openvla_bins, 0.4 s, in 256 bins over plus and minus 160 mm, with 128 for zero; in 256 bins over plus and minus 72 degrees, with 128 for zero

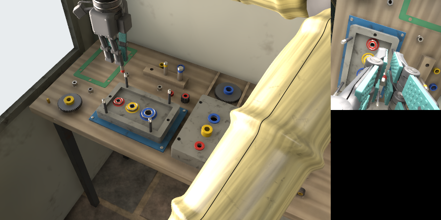R -127 -142 806, 0 63 78, 45 -69 56, 9. Camera 707, 0 -63 -77

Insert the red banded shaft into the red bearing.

116 167 146 128 128 128 1
